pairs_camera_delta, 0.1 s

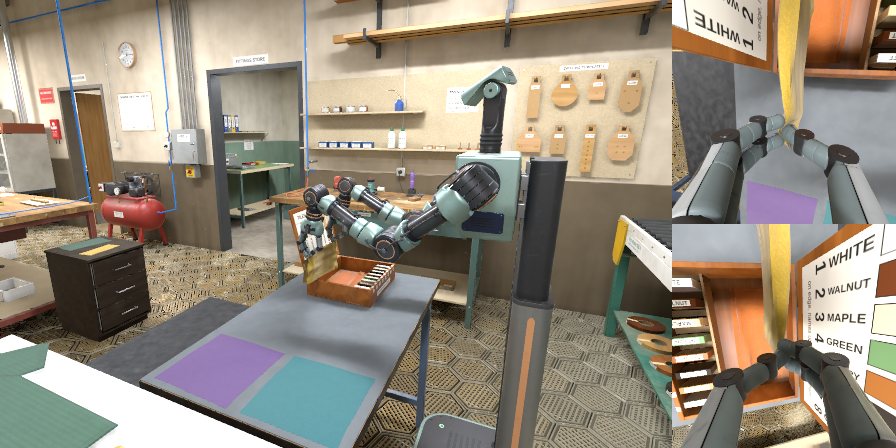R -8 64 1587, -23 95 21, -88 -30 36, 0, tips 0 -2 142, 12 1 145, -12 7 146. L -101 111 1396, -14 90 42, 88 30 -35, 0, tips 0 6 143, 12 -7 145, -12 -6 144. Base. Camera 1458, 0 -97 -24

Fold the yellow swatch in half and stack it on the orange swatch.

R: position x=-2 y=+1 z=-1 rotation rx=+0.2 ry=+0.0 rz=-0.1 thumb thumb_x=+0 thumb_y=+5 thumb_z=-2 index index_x=+0 index_y=-6 index_z=-3 middle middle_x=+0 middle_y=-8 middle_z=-4 | L: position x=-2 y=+1 z=-1 rotation rx=+0.1 ry=+0.0 rz=-0.1 thumb thumb_x=+0 thumb_y=-6 thumb_z=-3 index index_x=+0 index_y=+7 index_z=-3 middle middle_x=+0 middle_y=+5 middle_z=-2 | base forward=-9 left=-55 turn_left=+0.0
